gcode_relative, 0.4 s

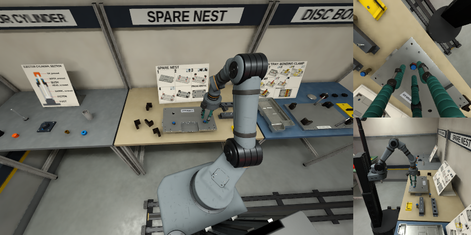R 468 -203 101, 1 -1 -100, -97 24 -1, 39. Base. Head -17 52. Camera 12 147 786, 59 -18 -78, -29 -96 0

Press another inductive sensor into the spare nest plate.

G91 G1 X-5.0 Y-76.8 Z4.6
